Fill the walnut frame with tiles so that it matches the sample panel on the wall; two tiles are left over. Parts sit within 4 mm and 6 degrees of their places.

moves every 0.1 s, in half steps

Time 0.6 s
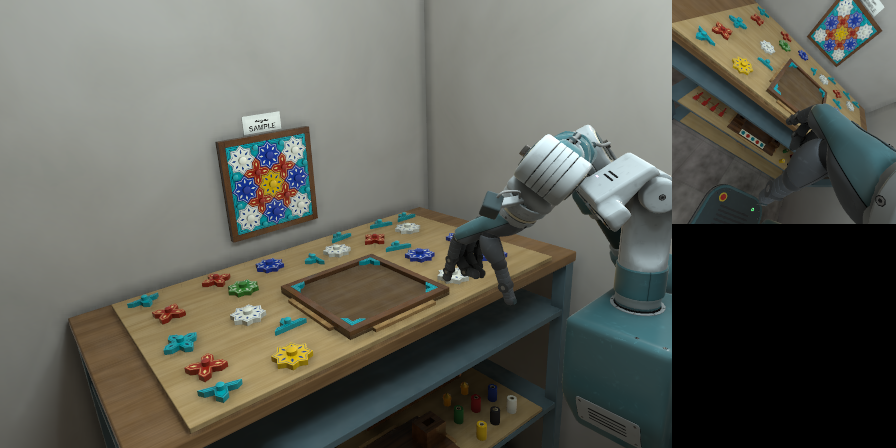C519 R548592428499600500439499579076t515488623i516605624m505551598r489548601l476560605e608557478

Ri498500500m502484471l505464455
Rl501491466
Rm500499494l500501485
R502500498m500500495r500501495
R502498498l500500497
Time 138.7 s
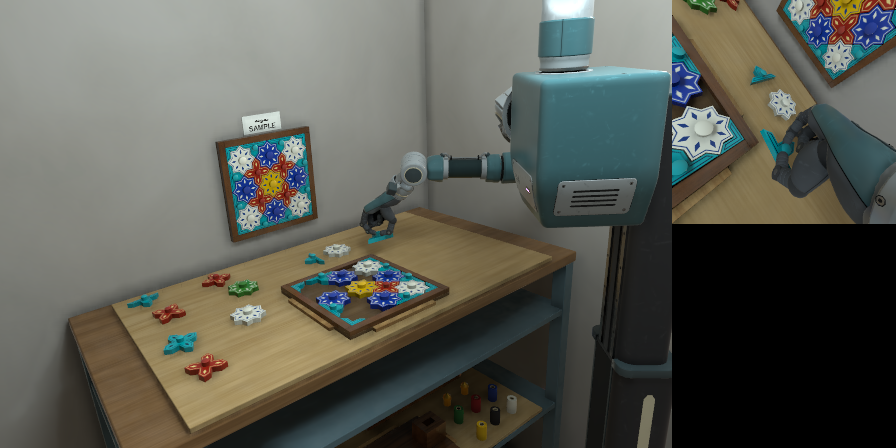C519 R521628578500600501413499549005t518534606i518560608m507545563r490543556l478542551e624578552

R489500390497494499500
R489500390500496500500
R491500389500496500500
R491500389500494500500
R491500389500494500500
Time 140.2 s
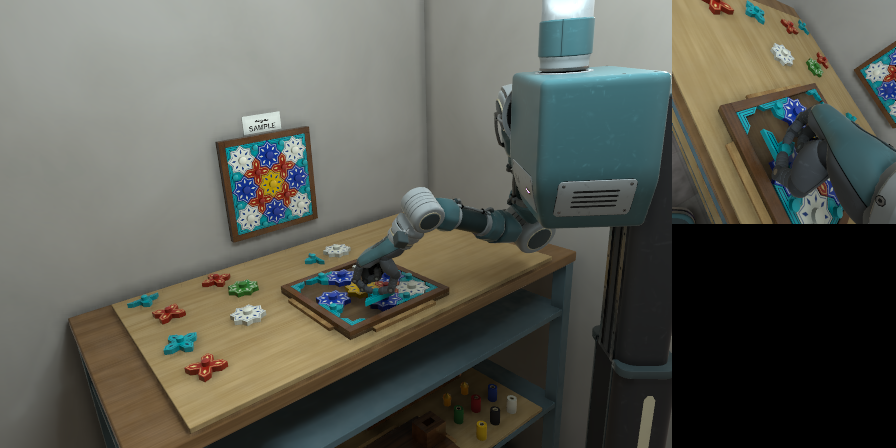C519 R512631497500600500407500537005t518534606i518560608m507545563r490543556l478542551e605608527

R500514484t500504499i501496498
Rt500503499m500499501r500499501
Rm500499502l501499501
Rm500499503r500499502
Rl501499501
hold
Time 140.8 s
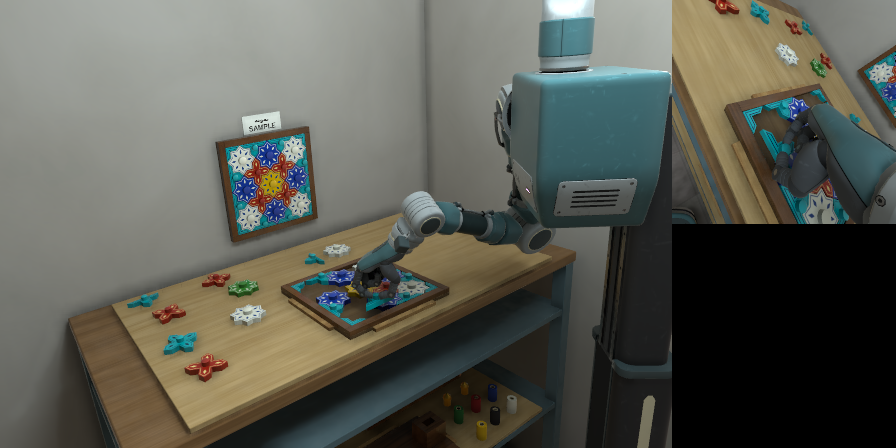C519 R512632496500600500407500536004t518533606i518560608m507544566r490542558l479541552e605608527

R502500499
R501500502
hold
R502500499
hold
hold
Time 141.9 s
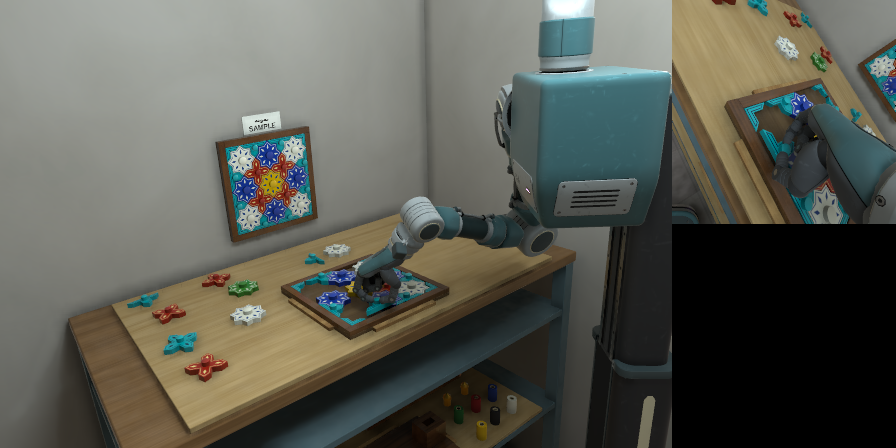C519 R513635496502600501408501539004t518533606i518560608m507544566r490542558l479541553e605609525

R502514499
R502514499
R503512498
R502512496
R501510497
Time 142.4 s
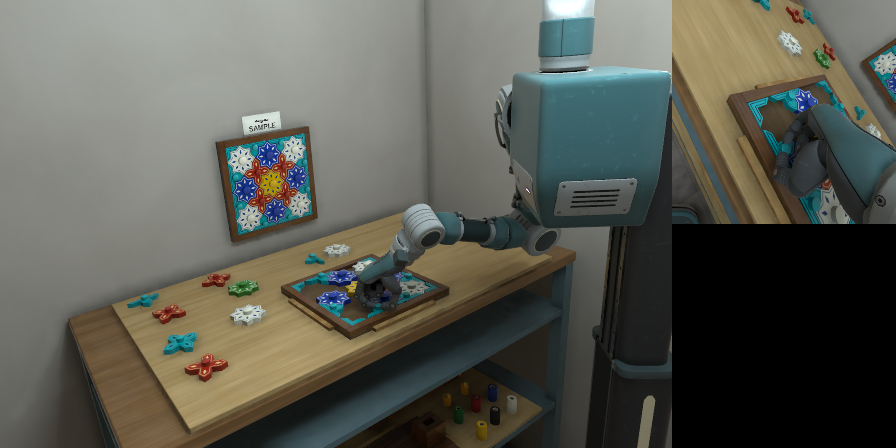C519 R513639496502600501408501539004t518533606i518560608m507544566r490542558l479541553e607609525

R501506497
hold
Rt500504498
Rt501505498i501495498m500500499r500500499
R502502499t500504499i500496499
Rt500501500i500499500
Rt500499500i500501500m500500501r500500501
Rt500498500
Ri500502500
Ri500501500
hold
Ri500501501
R501498497t500498500i499503501
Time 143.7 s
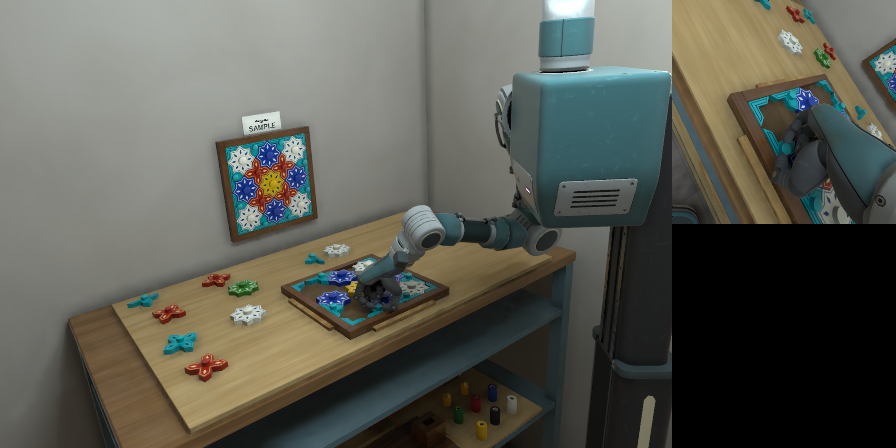C519 R513639496502600501408501539007t518531606i519561607m507544566r490542559l479541553e607608525

R501484497i499504501
R499470498t500499500
R488462500500498500500m500500503r500500502l500499502
R475464501500496500500t500497500i500503500m500499505r500500503l500498503
R454472504500492500500t499495500i499504500m500500506r500500504l500499505
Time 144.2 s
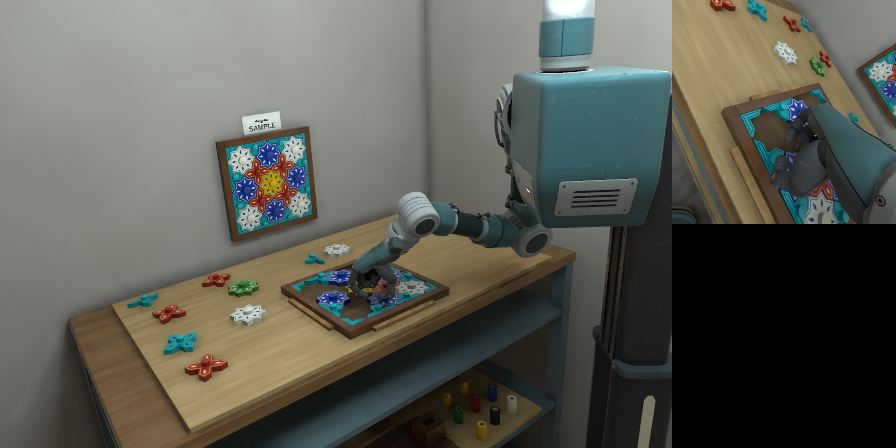C519 R509631496502600501407501537013t518528606i518566608m507543570r490542561l479539555e602609525

R433482509500488500500t499496500m500500505r499500503
R417490512500484500500l500501503
R409496511498484501500r500500502l500500502e423494515
R405498512498486501500e424492512
R405498512499486503500r500499501
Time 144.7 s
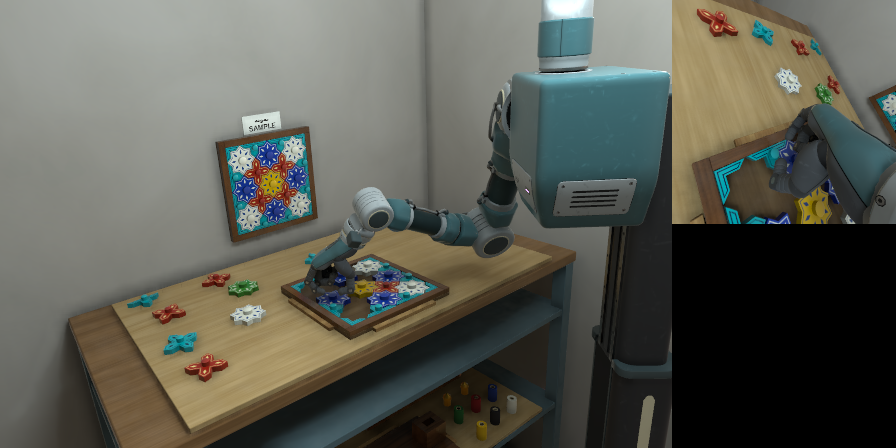C519 R485630500502600501403502524017t517525606i517569608m507544574r490542565l478539559e582609528

R405498512499486503500r500499501
R408500512499486503500
R407500511499486503500r500499501
R405500512499486503500
R405500512499486503500
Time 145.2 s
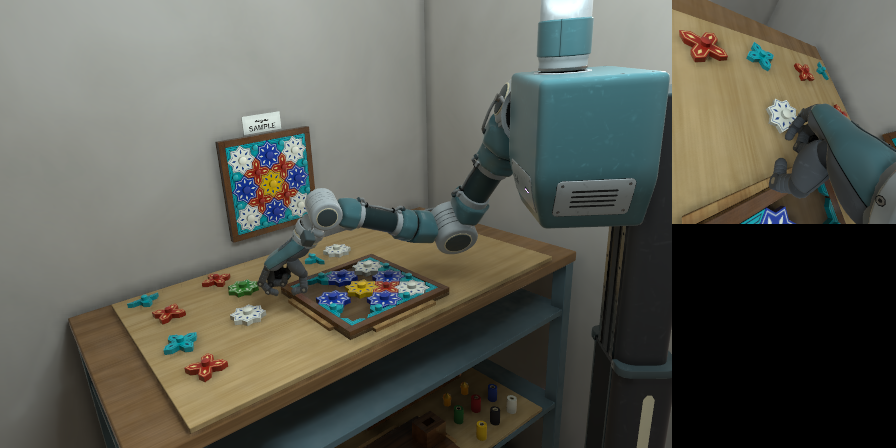C519 R459630504501600500401501511017t517525606i517569608m507544574r490540566l478539559e562605527

R408502512498484501500
R414506511498484501500
R423514511499486503500
R445524505500488504500
R469528502501490502500
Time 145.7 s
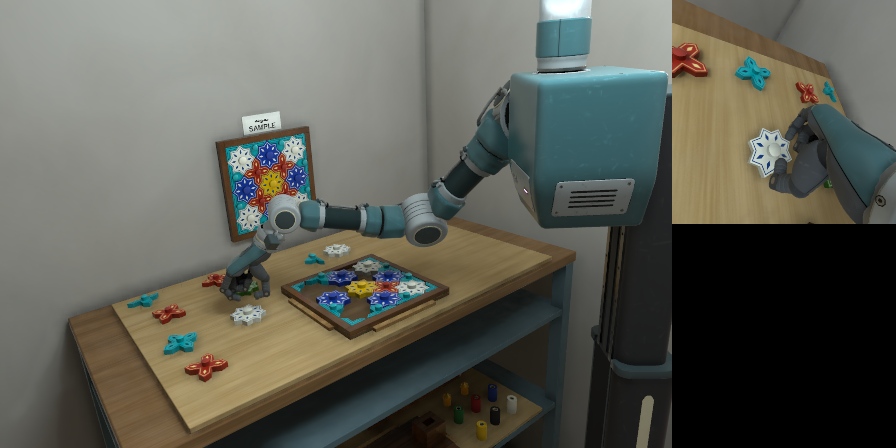C519 R439633507501600500400501498017t517525606i517569608m507544574r490540566l478539559e545597524

R488518500
R499506498
hold
hold
R502516496499500503500
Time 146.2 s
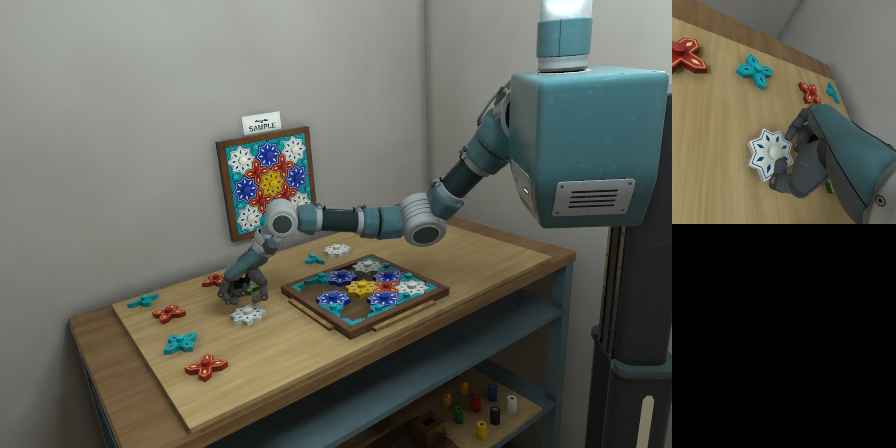C519 R438635507500600500400500496017t517525606i517569608m507544574r490540566l478539559e544597523

R504530495t500503500i500497500
R506530494t500502500i500498499
R502518496t501504499i501495498m500500498r500500498l501500498
Rt500499500i500499500m500500501r500501500l501500500
Rt500502499i500497499m499500500r500500499
Rt501505499i501495499m500500497r500500498l500501498
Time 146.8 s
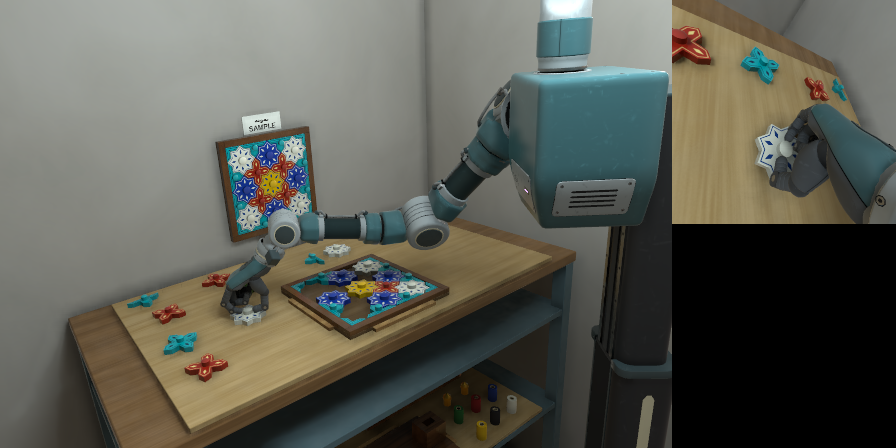C519 R438641507499600500400499496012t517527606i518565607m506543574r490540565l479539559e545599522

Rt501507498i501493498r500500497l500500497
Rm500500497r500500497l501500497
Rt501507498i501494498m500500497r500500497l501501498
Ri501493498m500500497r500500497l501501498
R502486499m500500497r500500497l500500498
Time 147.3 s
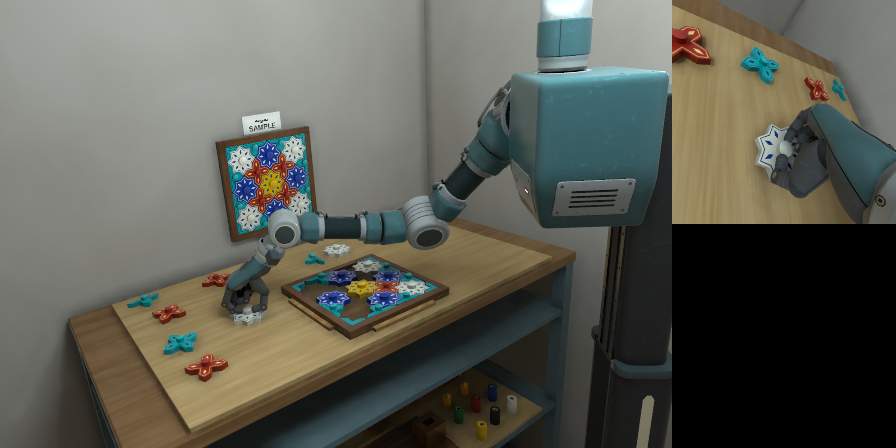C519 R438641507499600500400499496008t517530606i518563607m506544568r490540561l479540555e545599522

R503474498m500500497r500501497l500500498
R505462497501498502500
R511458496500494500500t500507497m500501497r500501498l500501498
R530456492500488500500
R551458489502484499500
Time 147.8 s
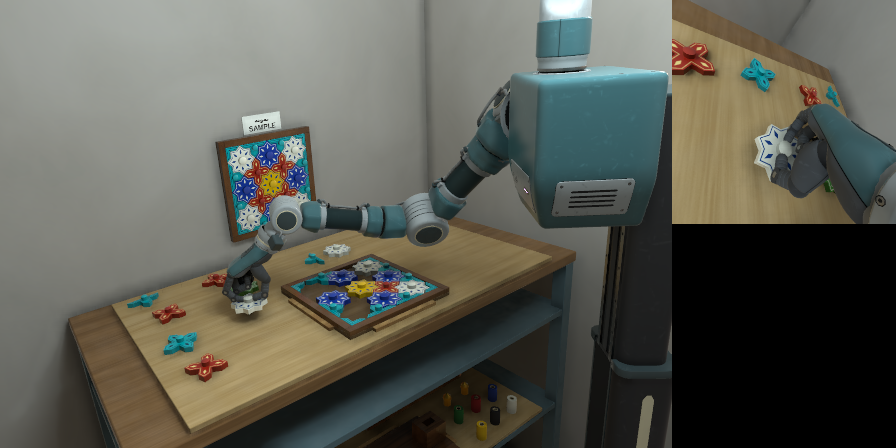C519 R440633506499600500400499493008t518530606i518563608m506544564r490541557l479541552e546598525

R578470487502482499500r499501499l500501499
R594480482500480500500
R604492480500480500500
R604496480499482498500
R604500480501482497500
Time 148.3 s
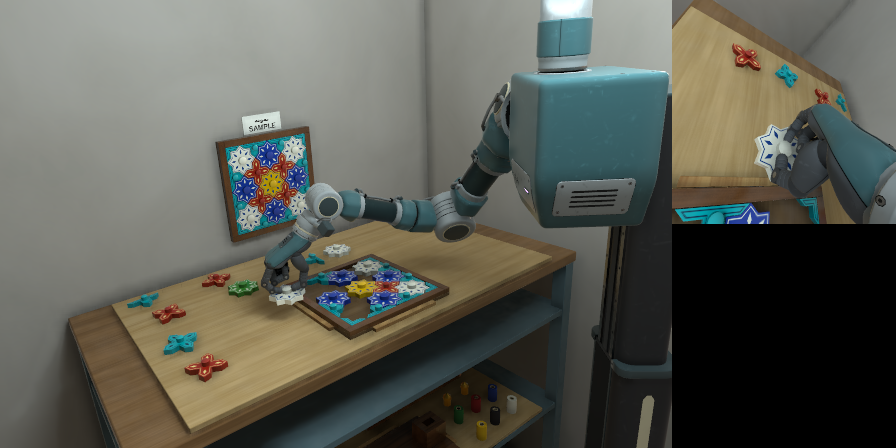C519 R463627503499600500403499477009t518531606i518563608m506545563r490542556l478542551e565601535

R602500480501480497500
R602502480499480498500
R600502481499482498500
R592506483500482500500
R577510485500482500500
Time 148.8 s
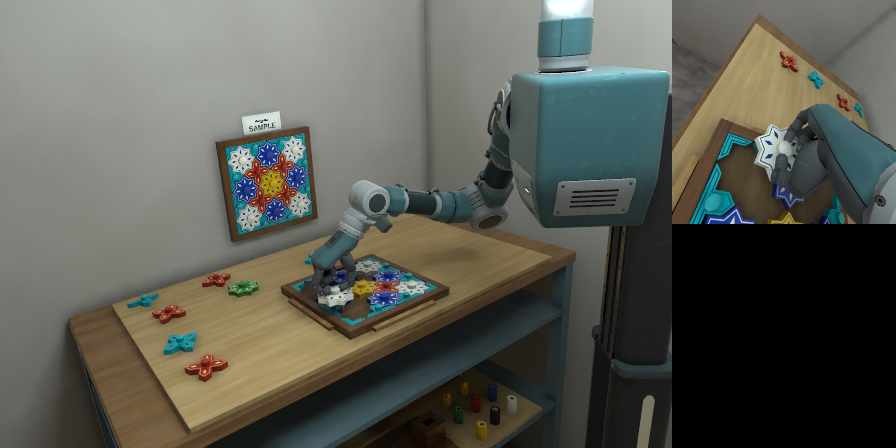C519 R492628498499600500409499459009t518531606i518563608m506545563r490542556l478542551e586598544

R553516487499484498500
R530518492499486498500
R513512495
R506504499
hold
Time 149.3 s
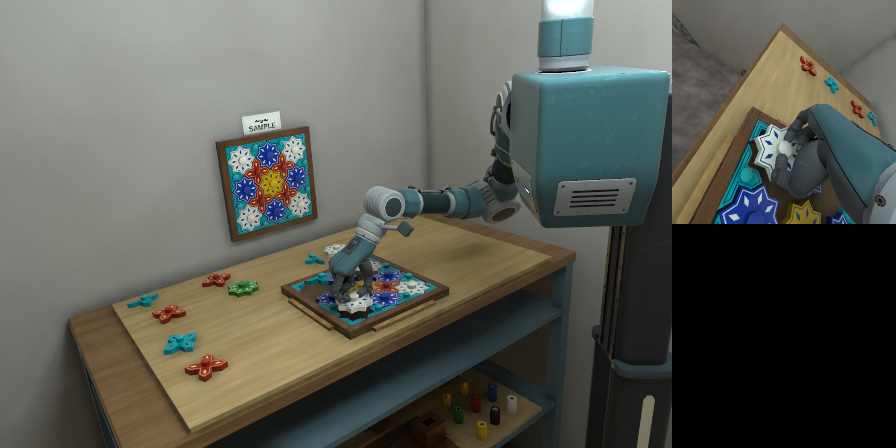C519 R500632497500600500413500451009t518531606i518563608m506545563r490542556l478542551e592595547

hold
R501504497498498501500i502492496r500501499
R501510497495498503500
R501512497
R501512497498498501500
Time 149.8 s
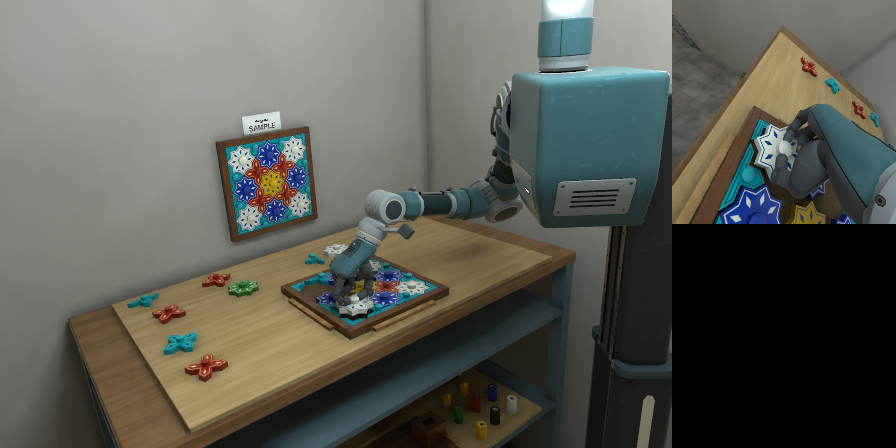C519 R500634497499600497413497450009t518531606i519563608m506545563r490543556l478542551e594595547

R502512496
R501512497
R501514497
R503514498
R503512498500498500500
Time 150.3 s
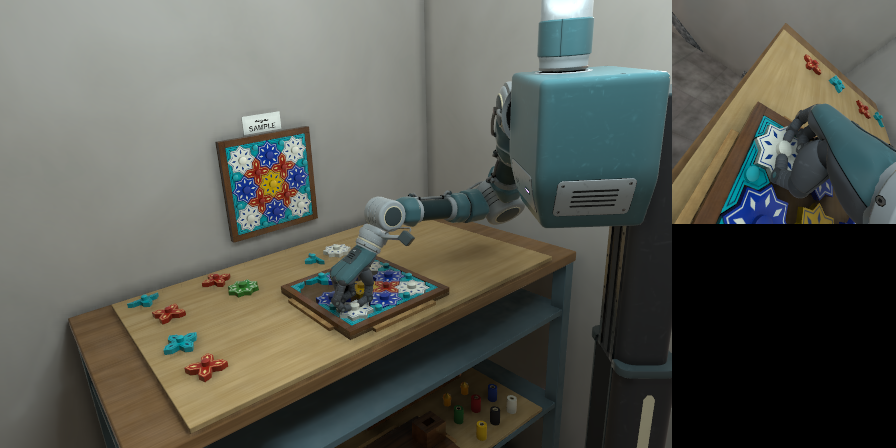C519 R500638496499600497414497449008t518531606i519563608m506545563r490543556l478542551e595596546

R501510497
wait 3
Rt500503499i500496498
R503498498t500501500i500499500
Rt500499500i500501500
R502496499t500498500i500502500
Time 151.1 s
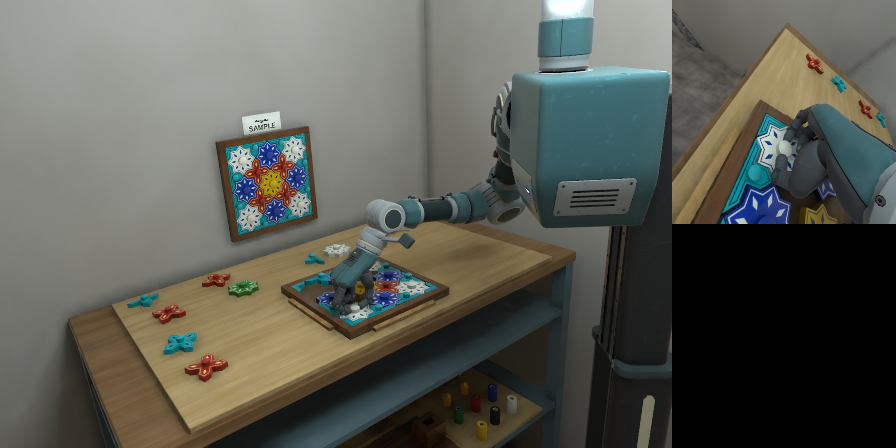C519 R500639496499600497414497448010t517530607i518564608m506545563r490543556l478542551e595596546

R501482497t500497500i500502499
R500468496t500496501i500502500
R490464492500502500500t500498500i500502500m500499502r500499502l500499501
R478466485500506500500t500501499i499500500m500499506r500499504l500498504
R457474474502512499500t500502499r500497504l501497504
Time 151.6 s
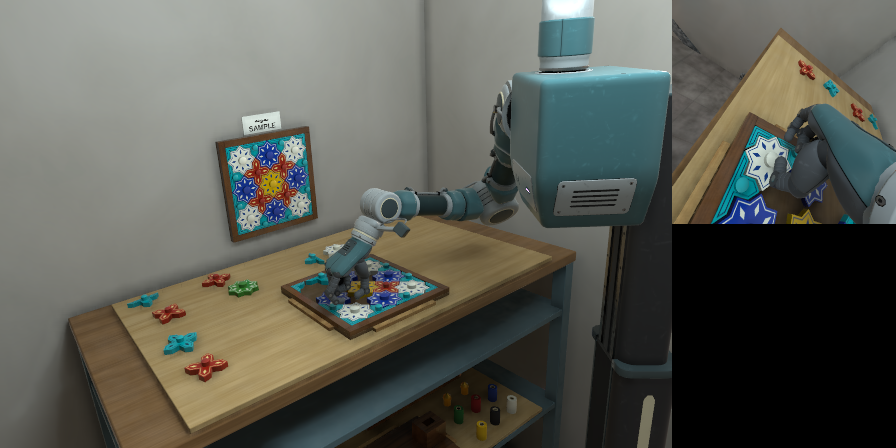C519 R496631494499600497413497451013t517527606i518566608m506543567r490541559l478540553e591596546

R437482463502514499500m500500506r500499505l501499505
R418492455502516499500m500500505
R411496450500516500500m500500504r500500502l500500503
R407498448501516502500m500500503r500500502
R408498450503516501500r500500502l500500502
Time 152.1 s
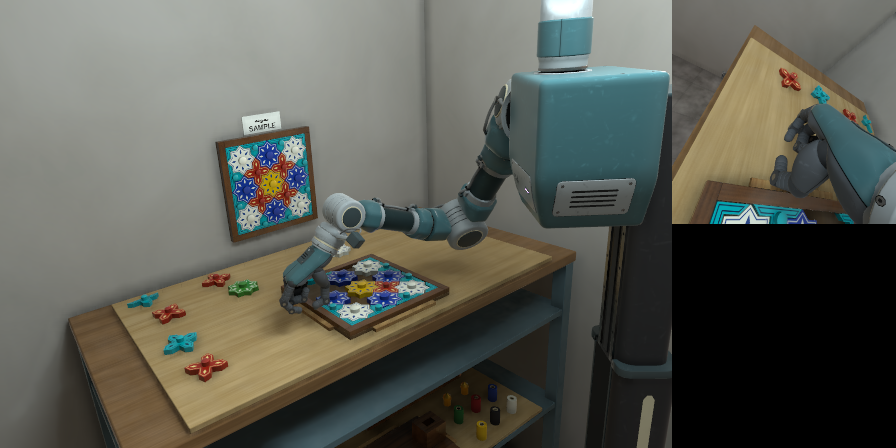C519 R475630483499600498407499463012t517528606i517566608m506543573r490540563l478539558e568604531

R408500450502516499500r500500502
R407500448500516500500r500500502
R407500448501516502500
R407498448501516502500
R408500445501516502500e417464449
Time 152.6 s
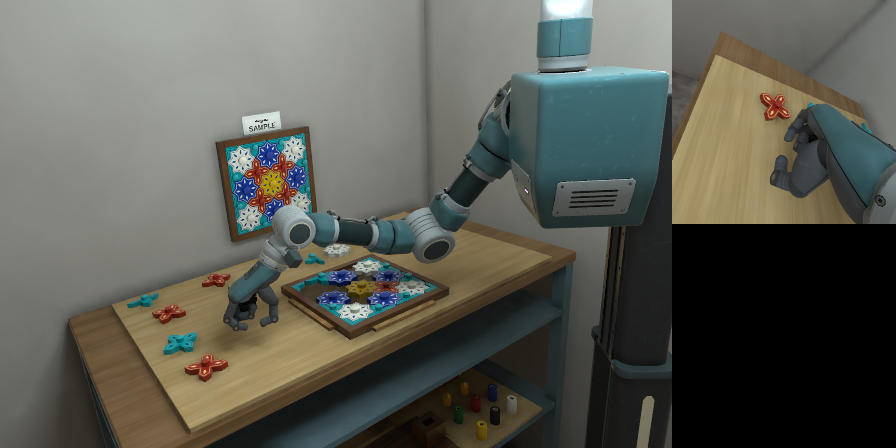C519 R447629468500600499403500478012t517528606i517566608m506543574r490540566l478539559e545603512

R409502447501516502500e413446466
R413508454501516502500e423448455
R423514459501516502500e439458439
R446524467501514502500
R469530479501512502500
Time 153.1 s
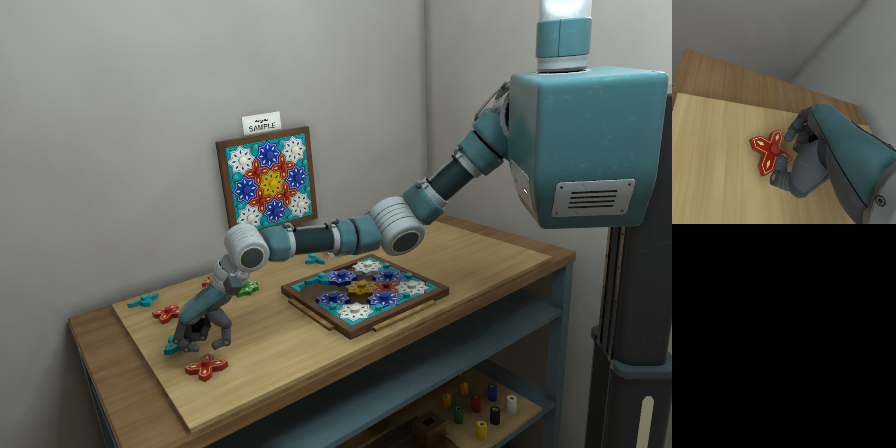C519 R427633457501600500400501491012t517528606i517566608m506543574r490540566l478539559e527591499

R489522493
hold
hold
hold
R502514499500502500500
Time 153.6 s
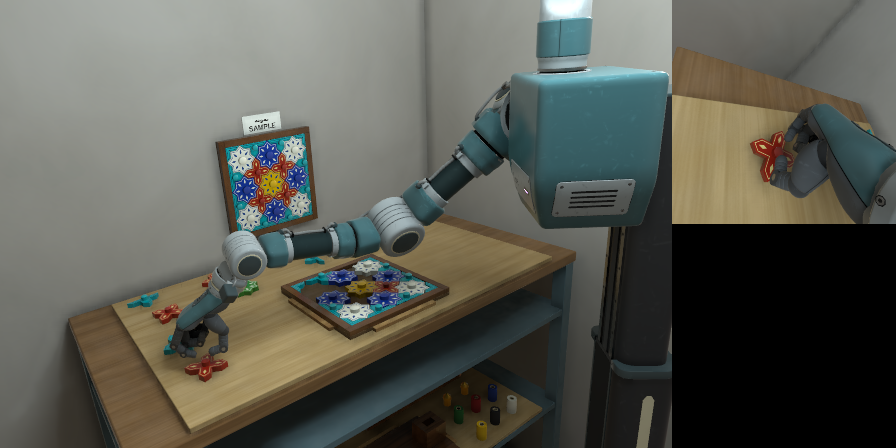C519 R426635457500600500400500493012t517528606i517566608m506543574r490540566l478539559e526590496

R503526501t500502500i500497500
R503526501i500498500
R503518501t501504499i501496499m500500498r500500498l501500498
R503508498t500499500i500499500m500501500r500500501l501500500
Rt500501499i500497499m500500499r500500499
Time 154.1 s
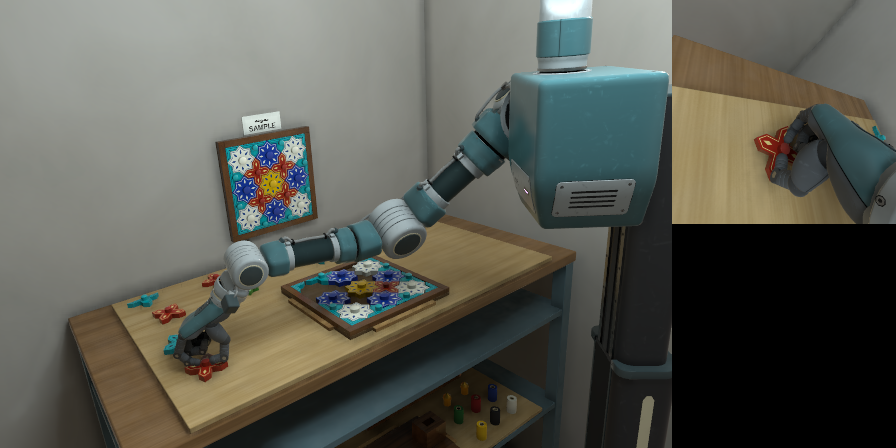C519 R426640458500600500400500494009t518530606i518563607m506544573r490540566l479539559e527591496

Rt500504499i500496499m500500497r500500498l500500498
Rt500506498i501494498r500500497
Rt501506498i501495498m500500497r500500497
R502498499t501506498i501495498m500500497r500500497l501501498
R501486497m500500497r500500497l501501498
R502472499i501494498m500500497r500500497l501501498
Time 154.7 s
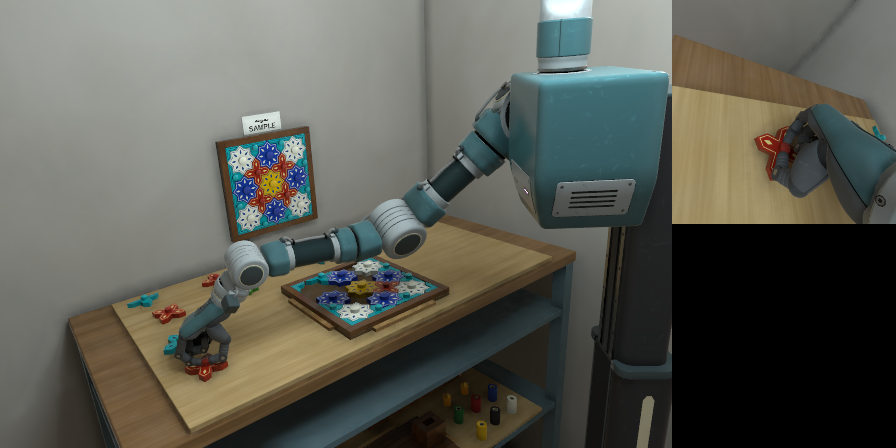C519 R426640458500600500400500494004t518534605i518560607m507543568r490540561l479540555e527591496

R504462500498498501500m500500497r500501497l500500498
R512460505500496500500t500506498i501493497m500500497l500500498
R531458517500492500500
R551458532500488500500m500501498r500501498l500501498
R573470550500486500500
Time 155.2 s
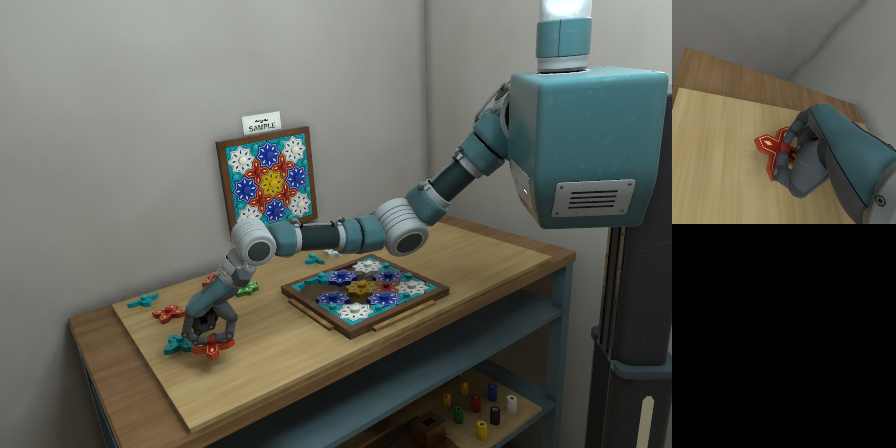C519 R430630460500600500401500489004t518534606i518560607m507544564r490541558l479541553e530593504

R587484561500486500500
R593494564502486499500m500501499r499501499e569522587
R595498563502486499500e572514587
R594500561499486498500
R594498561499486498500
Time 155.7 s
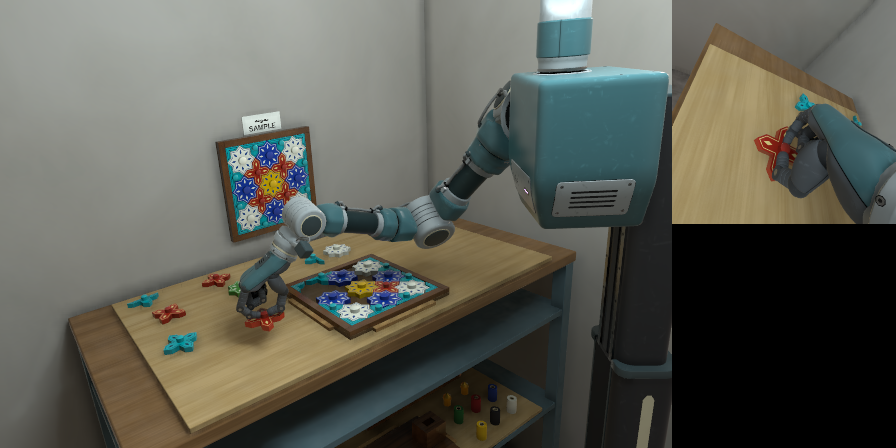C519 R456628479499600500403499476004t517534606i518560607m507545562r490542556l478541551e550599526

R595498563502486499500
R593498564502486499500
R592500562499486498500
R594500561499486498500
R595500563501486497500
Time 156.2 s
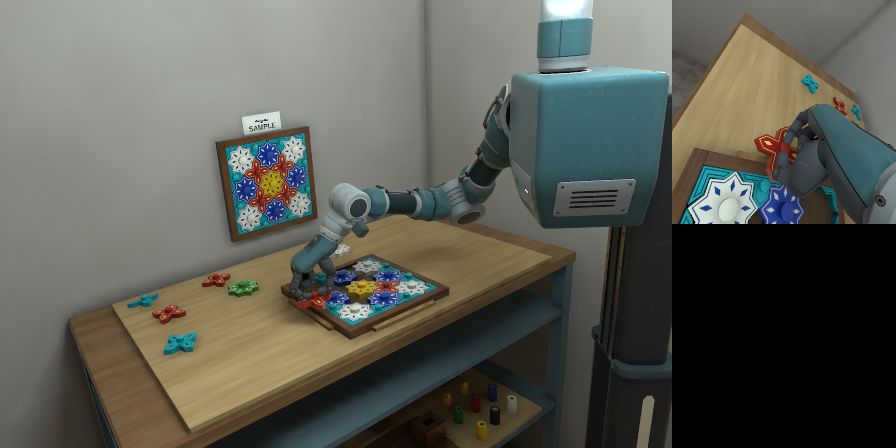C519 R481628496499600500407499464004t517534606i518560607m507545562r490542556l478541551e574594547

R592500562502486499500
R582504554500486500500
R569510543499486498500
R547516528499488498500
R526518517500490500500
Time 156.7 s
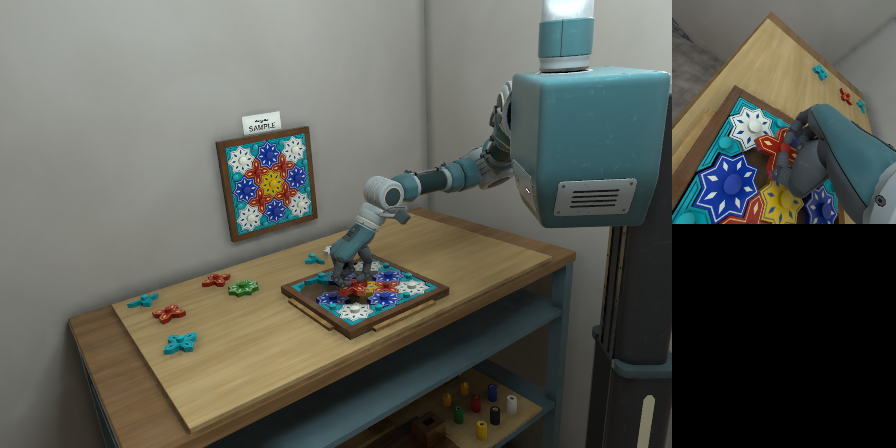C519 R500629510500600500411500454004t517534606i518560607m507545562r490542556l478541551e594577562

R513512506
hold
hold
hold
R502506499496500500500
R500512500492502502500
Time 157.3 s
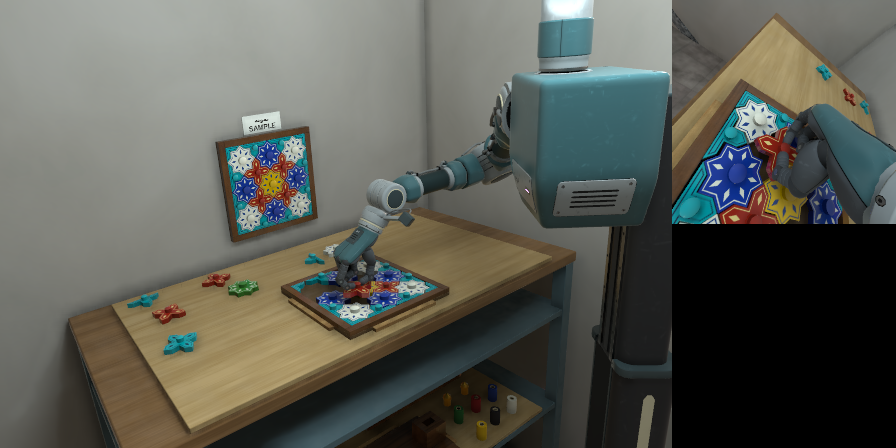C519 R502632511499600499413499451004t517534606i518560607m507545562r490542556l478541551e595575562

R502514499
R503512498
R501512497
R501512497
R501512497
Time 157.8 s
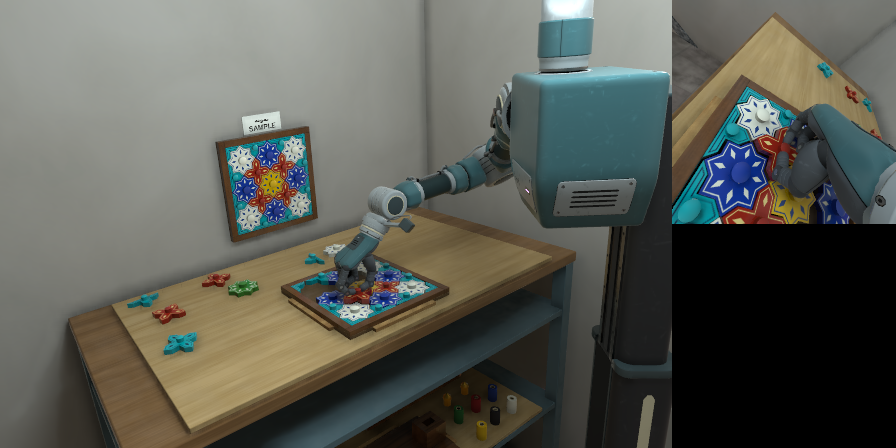C519 R502636512498600497413497452004t517534606i518560607m507545562r490542556l478541551e596577562

R502514499
R502512499
R502510499
hold
R501500497
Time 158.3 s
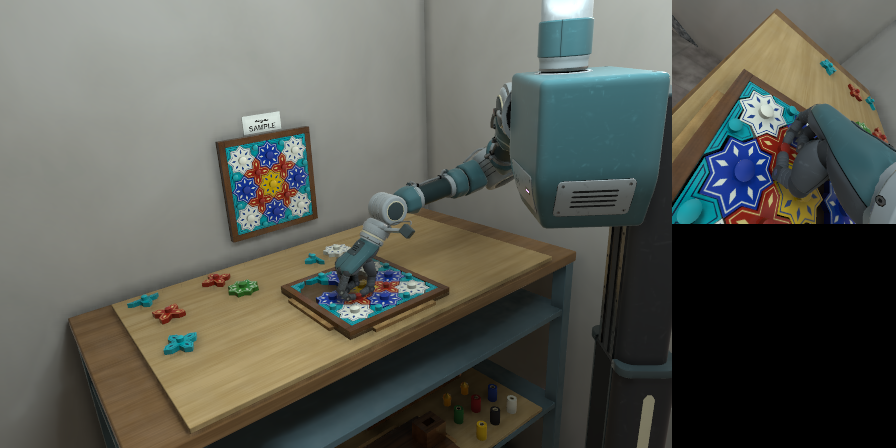C519 R502639512499600497413497452004t517534606i518560607m507545562r490542556l478541551e597578561

hold
hold
Rt501503499i501496498
Rt500501500i500499500
R502500496t500499500i500501500
Rt500498500i500502500
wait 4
R502490499t500499500i500502500
R502474499
